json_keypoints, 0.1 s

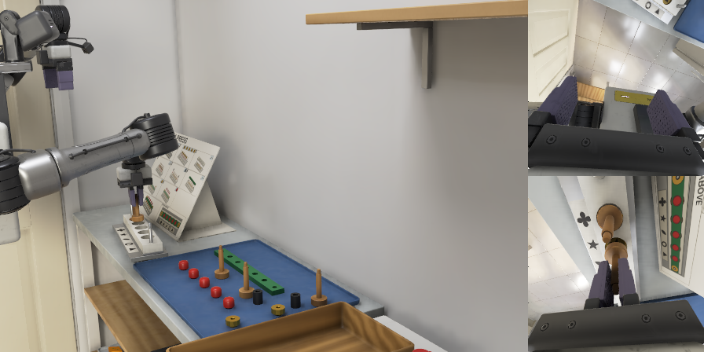R 494 109 111, 0 0 -100, 96 -27 0, 11. L 309 140 468, 0 0 -100, 0 -100 0, 94. Base. Camera -292 -1592 596, 58 78 -22, 80 -60 -3
{"right": {"points": [494.4, 109.2, 231.0, 479.5, 113.4, 111.0, 509.1, 105.1, 111.0]}, "left": {"points": [309.2, 140.4, 588.2, 309.2, 83.4, 468.2, 309.2, 197.4, 468.2]}, "base": [0.0, 0.0, 0.000]}

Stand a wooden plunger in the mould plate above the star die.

{"right": {"points": [494.3, 109.2, 228.0, 484.6, 111.9, 108.0, 503.9, 106.6, 108.0]}, "left": {"points": [309.2, 140.3, 588.3, 309.2, 83.3, 468.3, 309.2, 197.3, 468.3]}}
